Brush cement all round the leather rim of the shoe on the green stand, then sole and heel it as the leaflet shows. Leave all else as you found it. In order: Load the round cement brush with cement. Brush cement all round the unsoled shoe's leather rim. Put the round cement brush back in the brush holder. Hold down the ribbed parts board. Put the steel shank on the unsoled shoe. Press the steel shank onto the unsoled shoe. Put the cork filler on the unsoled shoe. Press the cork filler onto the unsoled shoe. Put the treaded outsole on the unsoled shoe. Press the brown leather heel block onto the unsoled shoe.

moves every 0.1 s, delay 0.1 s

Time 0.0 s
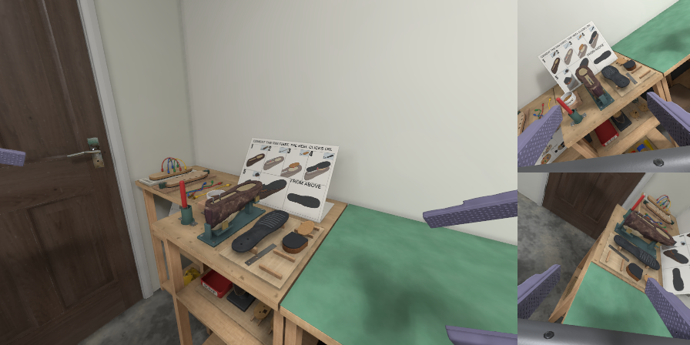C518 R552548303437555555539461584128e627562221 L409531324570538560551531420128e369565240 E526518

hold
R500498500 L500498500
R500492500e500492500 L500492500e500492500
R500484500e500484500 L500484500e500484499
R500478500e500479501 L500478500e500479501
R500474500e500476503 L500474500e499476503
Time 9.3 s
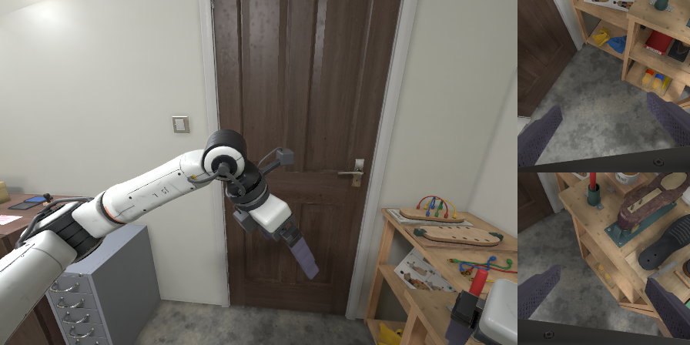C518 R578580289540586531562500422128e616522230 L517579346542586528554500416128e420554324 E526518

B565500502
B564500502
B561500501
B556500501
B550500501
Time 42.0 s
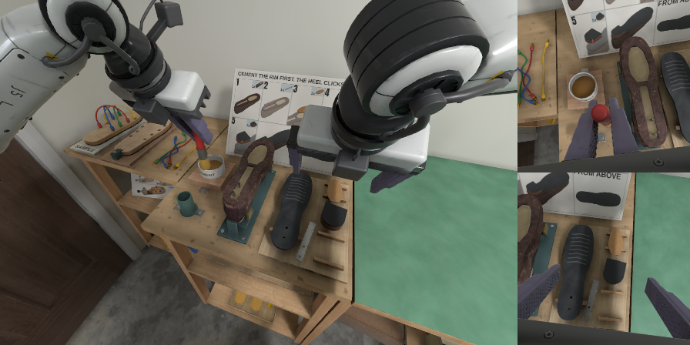C544 R536573321518587547594500465128e599514294 L473568341515586548595501469016e401547287 E494543

L527505464e506485504
L520503474e507490504
L513502484e504490502
L506502493e500493500
L502500498
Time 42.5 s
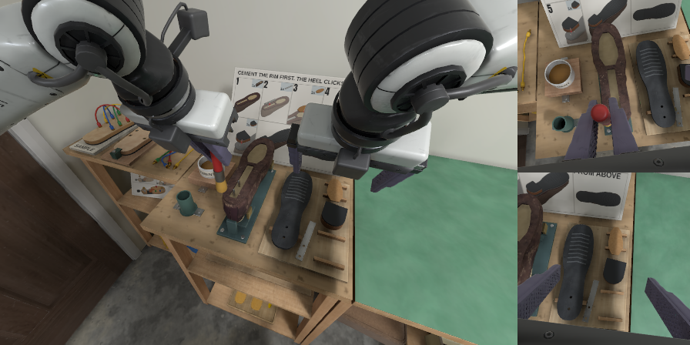C544 R536572321518587547594500465128e599513294 L483569329515587548595500469016e404540288 E494543

hold
hold
L500506500
L500511500
L500513498
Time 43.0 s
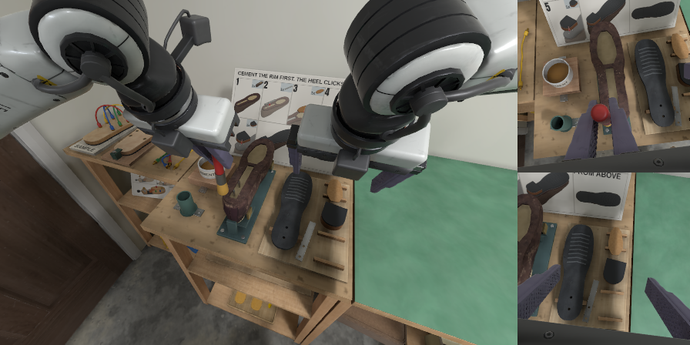C544 R536572321518587547594500465128e599513294 L483571328516587547595500469016e403541288 E494543

L502511496
L504506494
L507502492
L509502492
L509502495
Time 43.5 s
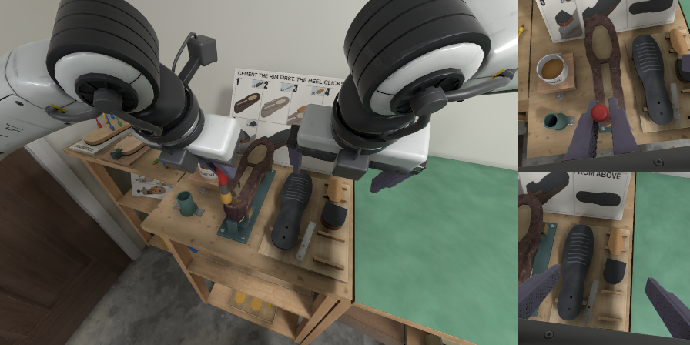C544 R536572321518587547594500465128e599513294 L485574326516586548595500468016e404543288 E494543

L510501497
L511501499
L511500502
L511500504
L509500507
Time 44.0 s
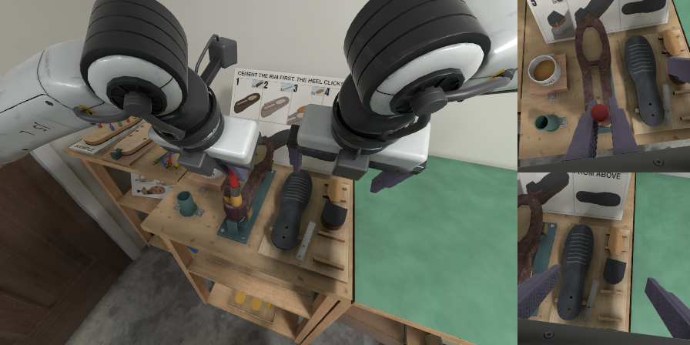C544 R536572321518587547594500465128e599513294 L491575325515587547595500469016e409542291 E494543

L508500510
L508500514
L508501517
L507501519
L506500520
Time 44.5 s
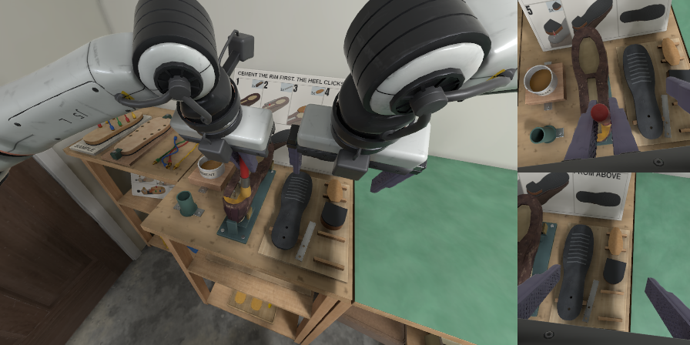C544 R536572321518587547594500465128e599513294 L495575332516587547595500469016e414541293 E494543

L506500520
L506501520
L506501519
L506500519
L507500520
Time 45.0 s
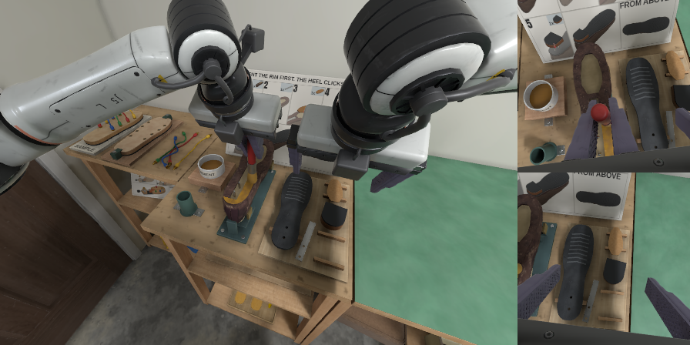C544 R536572321518587547594500465128e599513294 L499575344516587547595500468017e419541295 E494543

L507501519
L508501518
L509501518
L510500518
L511500518
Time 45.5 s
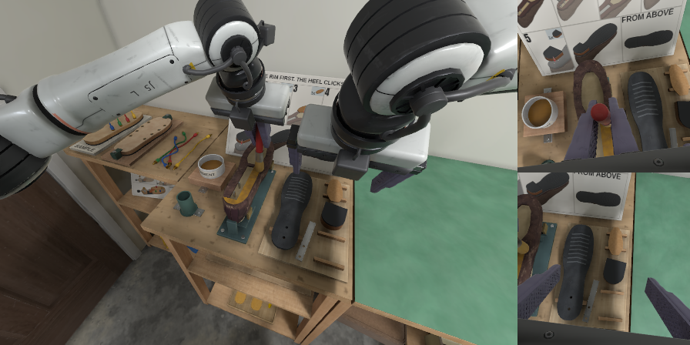C544 R536572321518587547594500465128e599513294 L503575354515587547595500469016e426540296 E494543

L511500518
L509501518
L508501519
L508501519
L507501519
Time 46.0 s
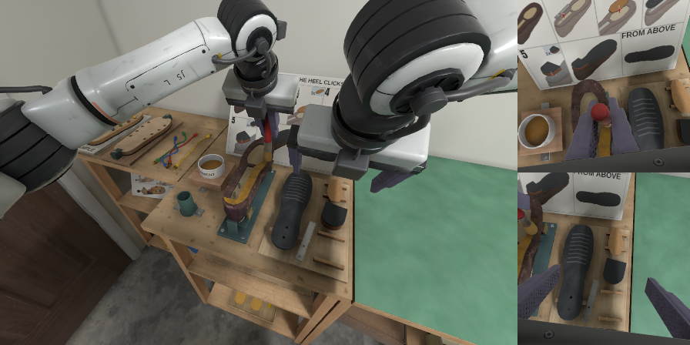C544 R536572321518587547594500465128e599513294 L508575364516587547595500468016e435538298 E494543

L505501520
L504501520
L503501520
L502501521
L500501521
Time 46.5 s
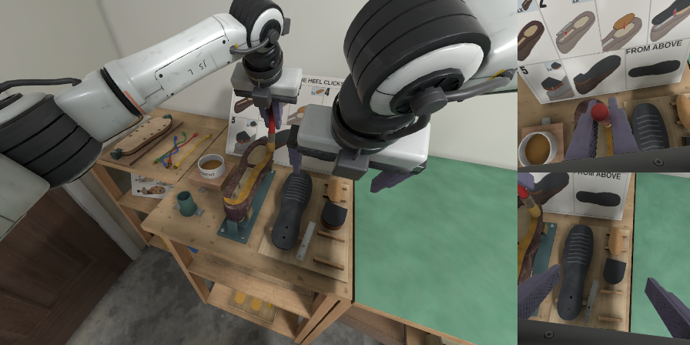C544 R536572321518587547594500465128e599513294 L510575374516587547595500468017e442537298 E494543

L497501520
L493501519
L488501514
L483501509
L481501501
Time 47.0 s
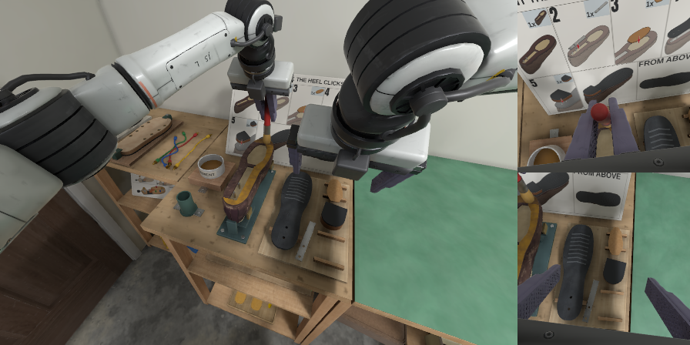C544 R536572321518587547594500465128e599513294 L506575383516587547595500468016e447536297 E494543

L481501493
L483501488
L486502485
L489502483
L490502483
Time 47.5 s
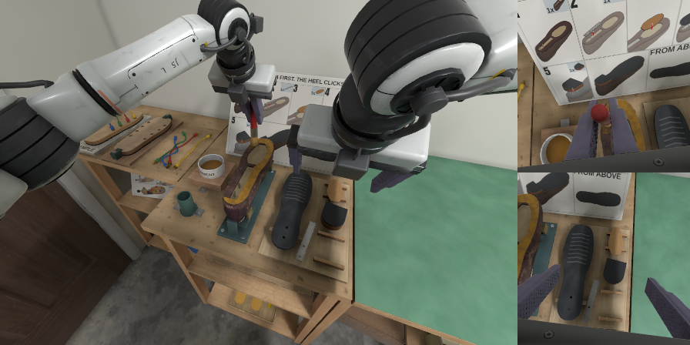C544 R536572321518587547594500465128e599513294 L497575377516586548595500469016e432538297 E494543

L490501482
L491501481
L493501481
L494501481
L495501481
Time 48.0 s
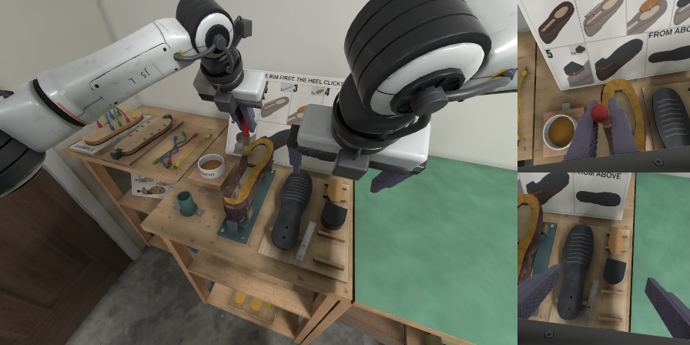C544 R536572321518587547594500465128e599513294 L493575368516586548595500468016e423540296 E494543

L496501481
L497501480
L497501480
L497501480
L496501480
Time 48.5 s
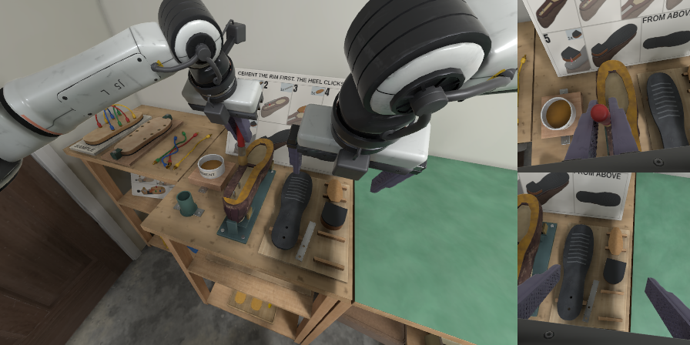C544 R536572321518587547594500465128e599513294 L491575357516586548595500469016e417541294 E494543

L496501480
L495501481
L494501481
L493501481
L492501481
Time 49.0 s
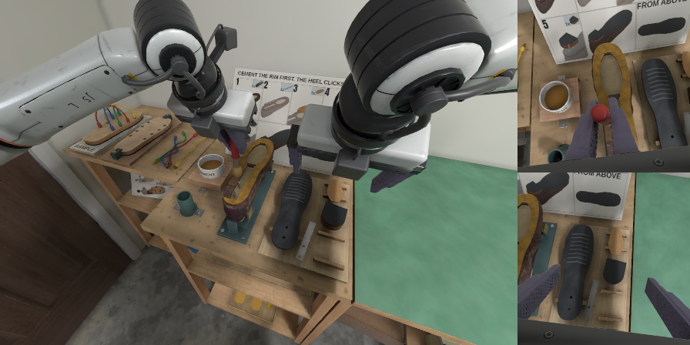C544 R536572321518587547594500465128e599513294 L488575346516586548595500468016e411542291 E494543

L493501482
L493501482
L493501481
L493501481
L494501481
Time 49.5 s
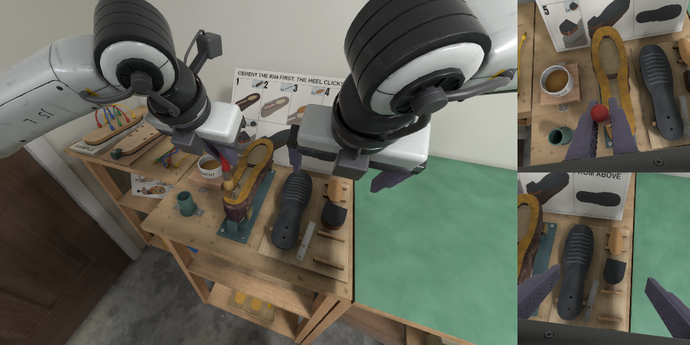C544 R536572321518587547594500465128e599513294 L484575335516586548595500468016e405542289 E494543

L495500483
L496498486
L497493492
L498489498
L499492501
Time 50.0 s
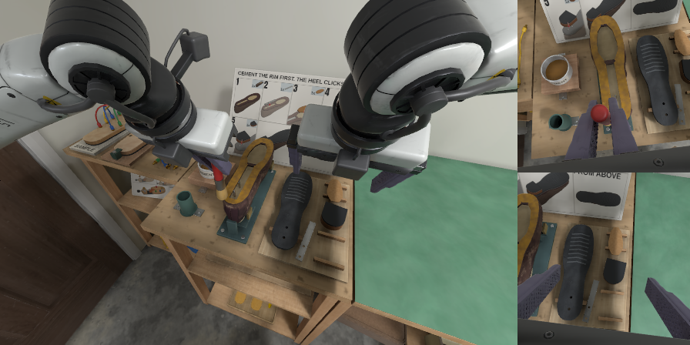C544 R536572321518587547594500465128e599513294 L482572328516587547595500468016e402541287 E494543

hold
hold
hold
L495500502
L489499505
L480499510
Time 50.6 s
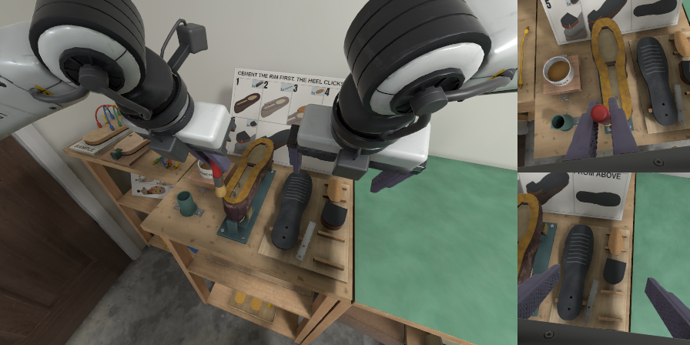C544 R536572321518587547594500465128e599513294 L480572329516587547595500468016e400541286 E494543

L471499514
L463502517
L460506519
L464516517
L471525514
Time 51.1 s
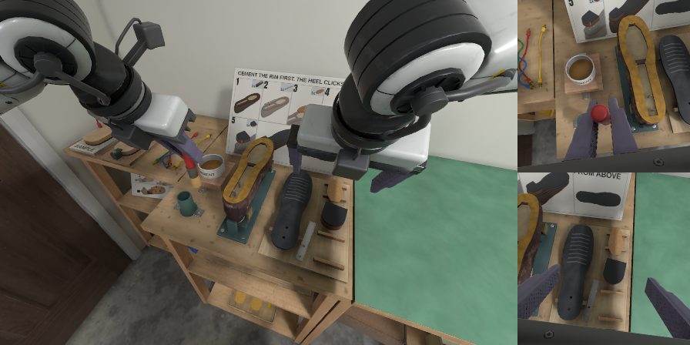C544 R536572321518587547594500465128e599513294 L464573336516587547595500468016e390544278 E494543

L479526510
L486521507
L491515504
L495510502
L497505501
